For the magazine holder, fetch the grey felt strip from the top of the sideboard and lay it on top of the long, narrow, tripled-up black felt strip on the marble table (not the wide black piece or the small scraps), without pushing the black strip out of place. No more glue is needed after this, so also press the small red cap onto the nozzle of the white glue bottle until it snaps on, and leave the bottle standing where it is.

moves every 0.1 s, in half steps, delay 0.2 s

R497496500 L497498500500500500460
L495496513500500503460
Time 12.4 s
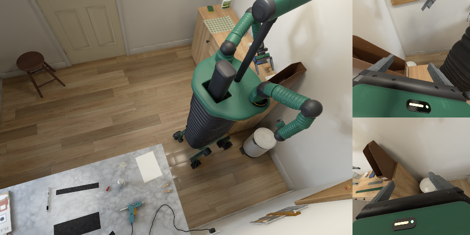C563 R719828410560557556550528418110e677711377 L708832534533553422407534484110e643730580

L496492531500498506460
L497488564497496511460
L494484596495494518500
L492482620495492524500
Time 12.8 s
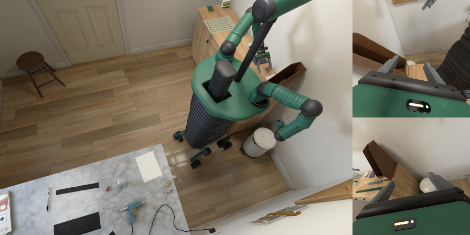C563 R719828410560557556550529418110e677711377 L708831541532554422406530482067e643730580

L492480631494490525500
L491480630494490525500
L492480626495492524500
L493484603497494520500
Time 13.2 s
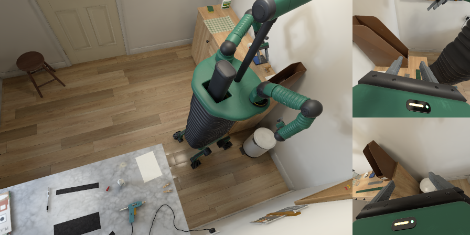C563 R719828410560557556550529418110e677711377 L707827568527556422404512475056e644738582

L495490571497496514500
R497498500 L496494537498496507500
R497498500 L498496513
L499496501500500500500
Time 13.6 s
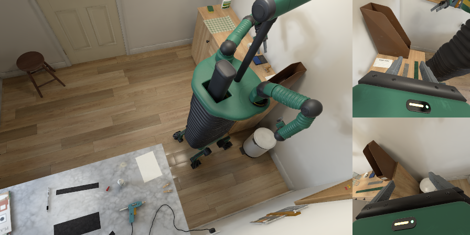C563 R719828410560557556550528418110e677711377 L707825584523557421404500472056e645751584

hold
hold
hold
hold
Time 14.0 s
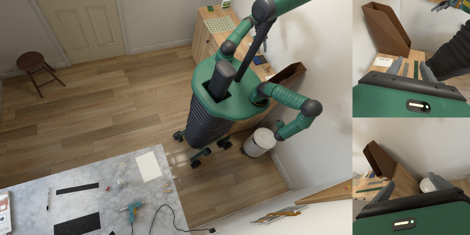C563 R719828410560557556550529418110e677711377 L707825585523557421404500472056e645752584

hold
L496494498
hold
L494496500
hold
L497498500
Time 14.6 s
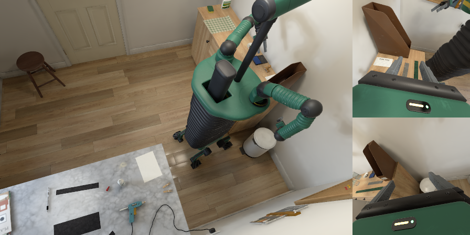C563 R719828410560557556550529418110e677711377 L707824584523557421404500472056e645752584

R497498500
R497504500e500506500 L499504499e500508500
R497514500e500516500 L497514500e500516500
R497524500e501526501 L496524498e500528500
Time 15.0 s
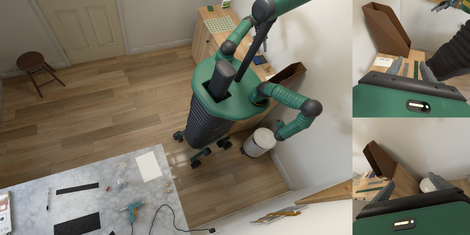C563 R719828410560557556550528418110e677712377 L707825585523557421404500472056e645752584

R497532500e501536501 L497534500e500538500
R500542500e501546499 L497542500e501548499
R500552500e502554493 L497550500e501554499
R497550500e502552493 L499550499e501552499
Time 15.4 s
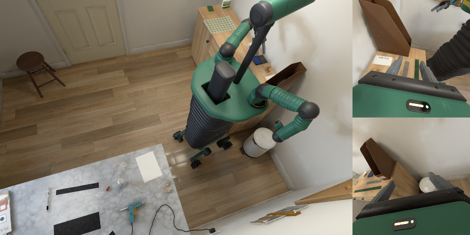C563 R719836410560557556550529418110e677719376 L706833585523557421404500472056e645760584

R497538500e501542499 L499540499e500544500
R497532500e500534503 L497532500e500538500
R497534500e500538503 L496534501e500540500
R497538500e501542501 L497538500e500544500
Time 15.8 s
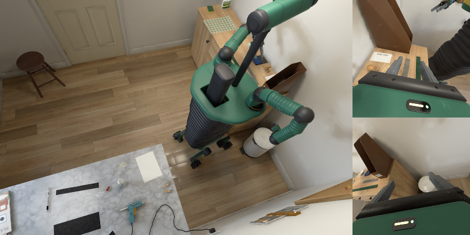C563 R719846410560557556550528418110e677729375 L707843584523557421404500472056e645769584

R497540500e501544499 L497540500e500546500
R499538501e501542499 L497538500e501542499
R497536500e500538500 L497536500e501540499
R497534500e500538503 L499534499e500540500
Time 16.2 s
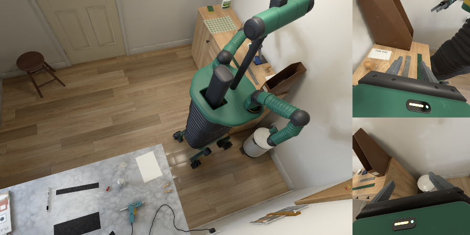C563 R719855410560557556550529418110e677738375 L706852584523557421404500472056e645778584

R497536500e500540503 L497536500e500542500
R499538501e501542501 L497538500e500544500
R499538501e500542500 L497538500e500544500
R497538500e500540500 L499538501e500542500
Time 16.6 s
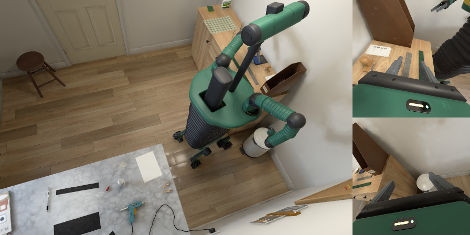C563 R719863410560557556550528418110e677747376 L706860584523557421404500472056e645787584

R497538500e500540500 L497538500e501542499
R497538500e501540501 L499538499e501542499
R499538499e501542501 L499538499e500542500
R499538499e501540501 L497538500e500542500
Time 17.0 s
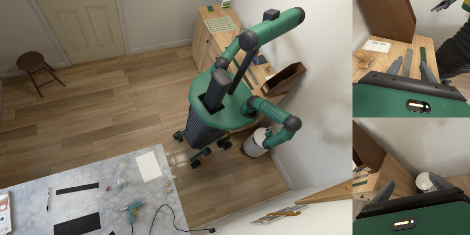C563 R718872410560557556550529418110e677755376 L706869584523557421404500472056e645796584

R497532500e498536504 L497532500e500538500
R497524500e497528508 L497524500e500530500
R497512500e498516507 L497512500
hold
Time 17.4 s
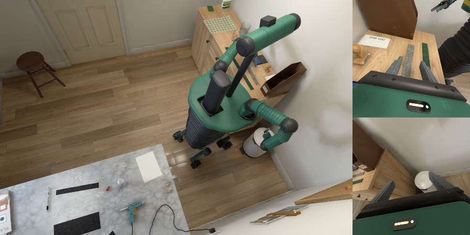C563 R718880410560557556550529418110e677763376 L706876584523557421404500472056e645803584

hold
hold
hold
hold
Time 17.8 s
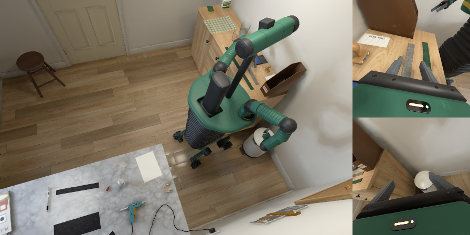C563 R718880410560557556550529418110e677763377 L706877584523557421404500472056e645804584

L500506497
L503516492
L508528485
L509538480
L509540483
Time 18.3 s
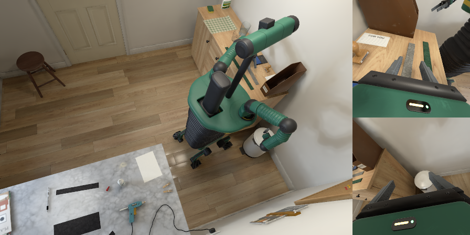C563 R718880410560557556550529418110e677763377 L707879583523557421404500472056e646806584

L506538486
L503530492
L500522497
L499514499
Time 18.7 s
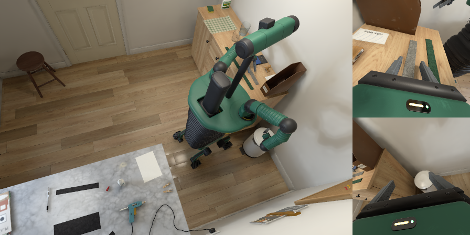C563 R718880410560557556550529418110e677763377 L709888580523557421404500472056e648812582

L497508500
hold
hold
L499504501500500500460
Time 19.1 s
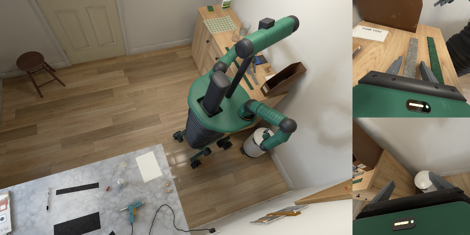C563 R718880410560557556550529418110e677764377 L709890580523557421404500472056e648814582

L499502501500500500460
L499502499501500499463
L499502499
hold
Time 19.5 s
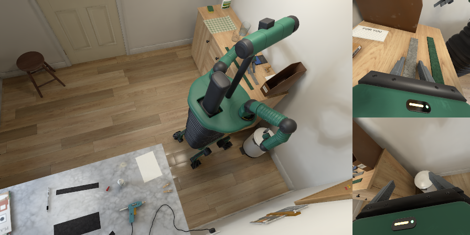C563 R718880410560557556550529418110e677764377 L709890580523557421404500472029e647814582

L503500500
L503496500
R500498500 L503488500
L500472500500500500500
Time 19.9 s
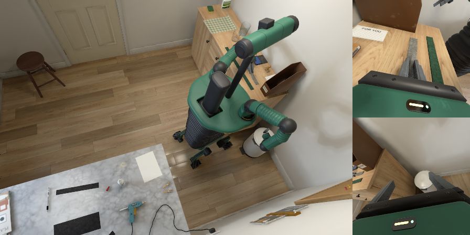C563 R718880410560557556550528418110e677764377 L709890580523557421404500472015e648814582

L497454500
L496434498
R497498500 L497418500
L497406500
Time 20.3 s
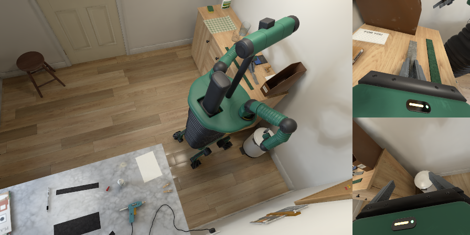C563 R719880410560557556550529418110e677764377 L709884580523557421404500472014e647805583

L497400500
L497398500
L497398500
L497398500
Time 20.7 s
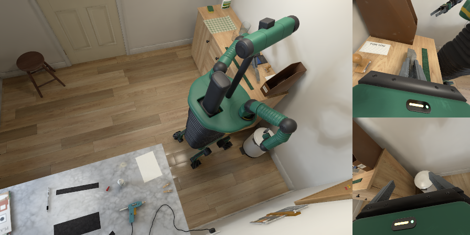C563 R719880410560557556550529418110e677764377 L709864580523557422404500472014e645789582

L497400500
L497408500
L497422500
L497444500
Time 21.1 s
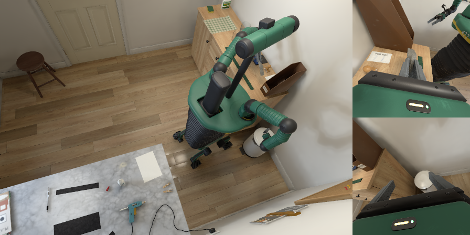C563 R719880410560557556550529418110e677764377 L709843580523558422404500472014e642779579

L496464498
L497482500
L497492500
hold
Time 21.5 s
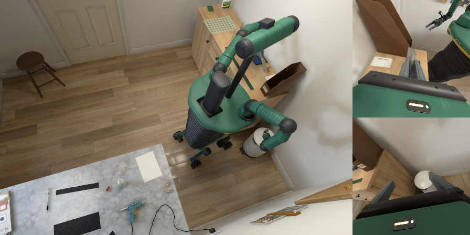C563 R719880410560557556550529418110e677764377 L709833580523557421404500472014e641775578

hold
hold
hold
hold
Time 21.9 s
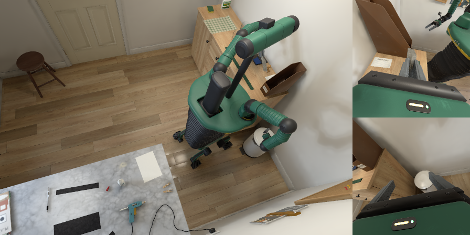C563 R719880410560557556550529418110e677764377 L709832580523557421404500472014e642776578

hold
hold
hold
B499501499
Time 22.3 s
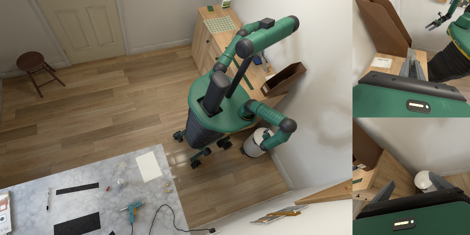C563 R719880410560557556550529418110e677764377 L709833580523557421404500472014e642776578

B496503497
B492506495
B488509492
B483513488
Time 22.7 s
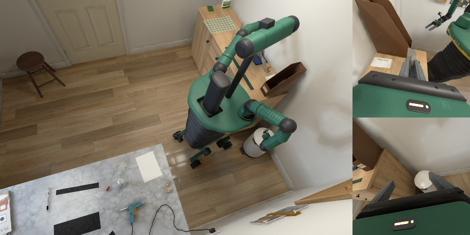C563 R717881409560557556549529418110e674764376 L709833579522557421404500473014e640776578

B479516485
B475520483
B471523480
L496498501 B467525477
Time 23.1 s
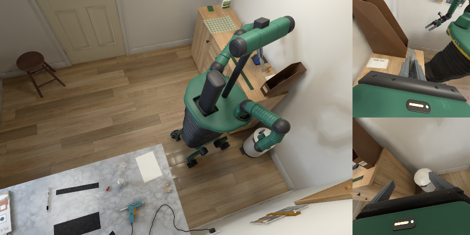C563 R704881406562557554546529416110e658763375 L703833577519557420403500476014e634776578

B464528475
B461531472
B458533470
B455536468
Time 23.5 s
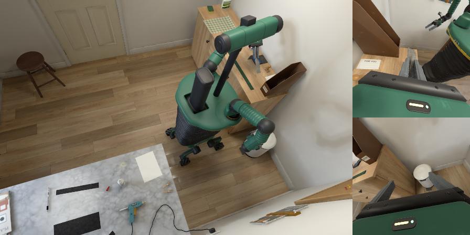C563 R681881403566557549540529413110e631764375 L691833573513557419401500484014e622776579

B452538466
B450540465
B448541464
B447543462
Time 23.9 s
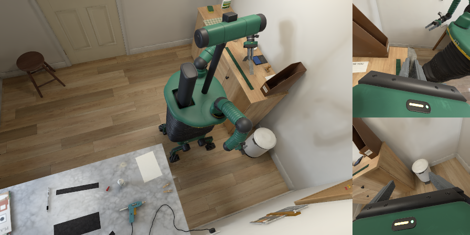C563 R648881400571557542531529409110e595764378 L676833568505557418400500494014e607776582

B446544461
B444545460
B443545460
B444546460
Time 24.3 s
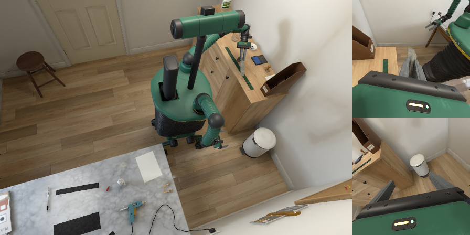C563 R609880402575557533520529406110e553764386 L657833565495557418400500506014e590776587

B444546460
B444545460
B444544460
B445544461
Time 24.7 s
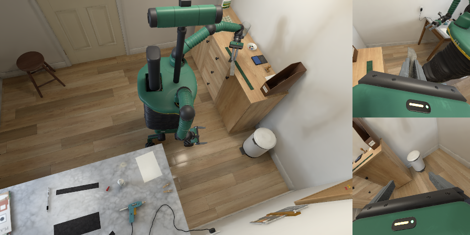C563 R569880408579557524508529405110e511764399 L636833565485557419402500518014e573776594

B447543462
B449542463
B450540465
B452538467
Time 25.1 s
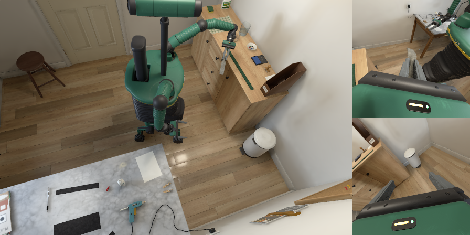C563 R531880419581557514497529404110e474764417 L617832566476557422404500530014e558776603

B455536468
B458534470
B460531472
B464528474
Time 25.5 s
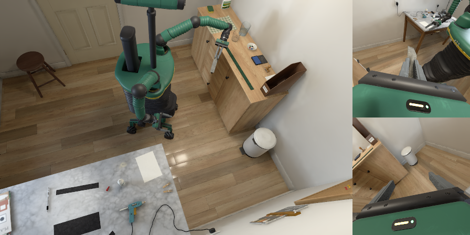C563 R500880432582557506487529405110e444764435 L600833570468557424408500539014e546776612

B468525477
B471522480
B474520482
B479517485
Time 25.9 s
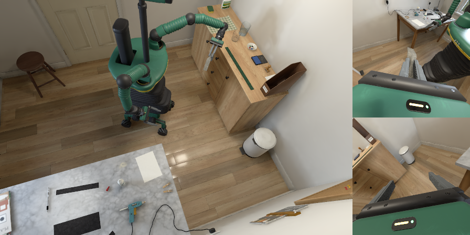C563 R478880444582557499480528406110e423764450 L588833573462557427411500546014e538776619

B483513488
B487509491
B492506494
B497503498
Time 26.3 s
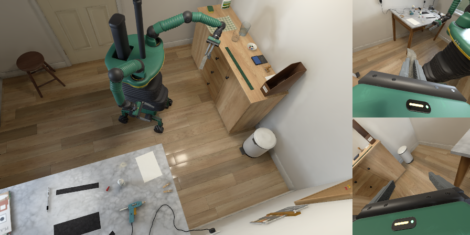C563 R466880452582557496476528407110e412764459 L582833576459557429413500550014e533776623

B499499498
B500493494
B501486489
B502479484
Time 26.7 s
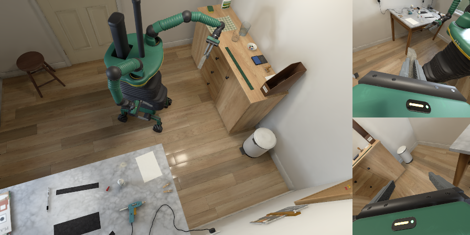C563 R463880452582557495474528408110e410764459 L581833575458557429414500551014e533776622

B502473479
B502467474
B503461469
B503456464
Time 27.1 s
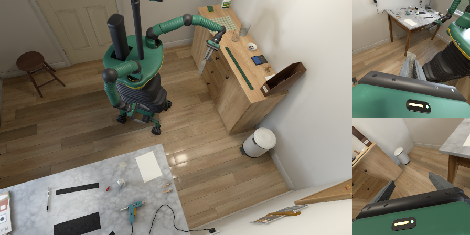C563 R454880441582557490469528409110e400764449 L579833558454557432417500556014e533775604

B502451460
B502447457
B503443454
B503439450
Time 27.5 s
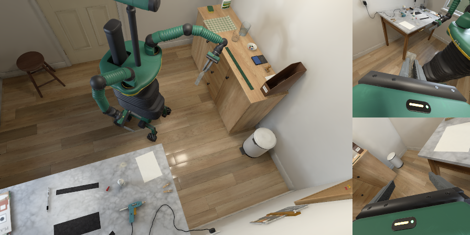C563 R434880420580557481459528413110e381764434 L571833521447557437424500565014e531775571

B503435448
B502433446
B502431444
B502429443
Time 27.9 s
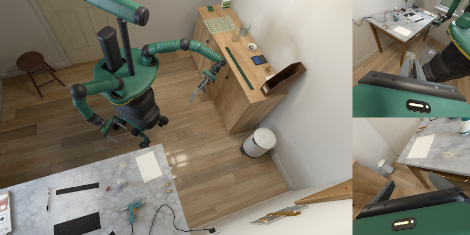C563 R404880395576557469446528421110e352764417 L555833474438557446435500576014e523775529

B503429442
B503429442
B502429443
B502430444
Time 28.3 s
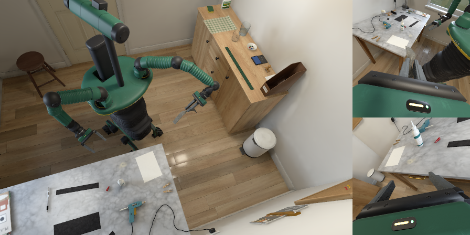C563 R364880373569557456433528432110e317764404 L527833424429557459449500586014e506776483

B503432445
B503434446
B502437448
B502440452
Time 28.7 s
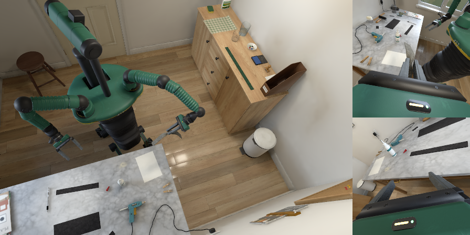C563 R322880358561557444422529444110e282764397 L491833380423557471465500594014e481776443

B502444455
B502449458
B503454462
B503459467
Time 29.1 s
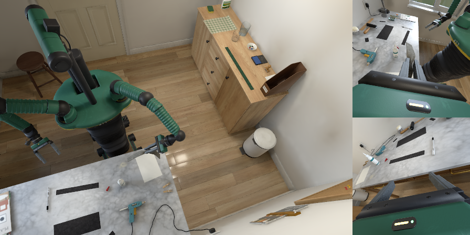C563 R285881352552557436415529456110e253764396 L455833349420557483479500598014e456776414

B502464471
B502470475
B502476480
B501482486
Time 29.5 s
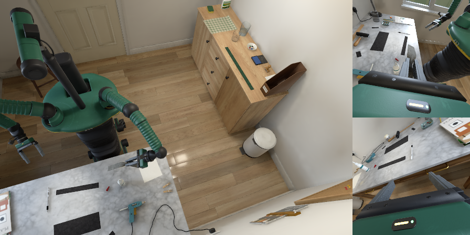C563 R260881351545557431411529465110e234763398 L429833331418557491489500599014e438776396

B500489491
hold
hold
hold
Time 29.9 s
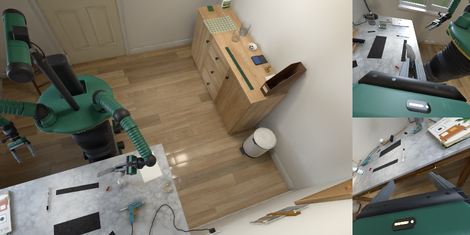C563 R250881351543557430410529468110e227763399 L418833324418557494493500600014e432776391

hold
hold
hold
hold
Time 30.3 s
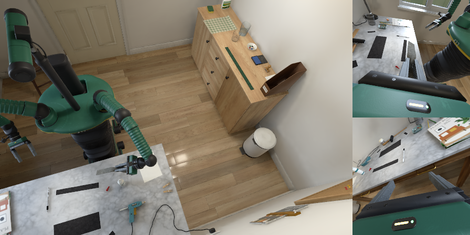C563 R252880351542557429409528468110e228764399 L420833325418557494493500600014e432776391

hold
hold
hold
hold
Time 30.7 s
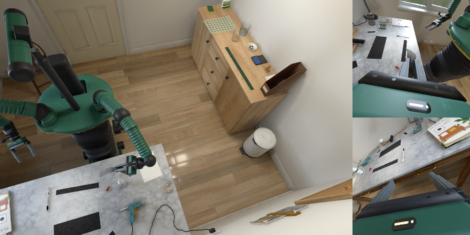C563 R251880351543557430410529468110e227764399 L419833325418557494493500600014e431776391

hold
hold
hold
hold
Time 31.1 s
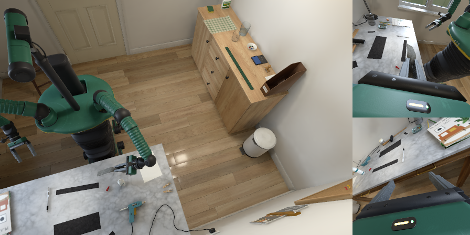C563 R251880351543557430410529468110e227764399 L419833325418557494493500600014e431776391

hold
hold
hold
hold
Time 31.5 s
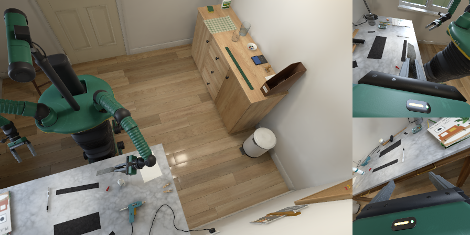C563 R251880351543557430410529468110e227764399 L419833325418557494493500600014e431776391

hold
hold
hold
hold
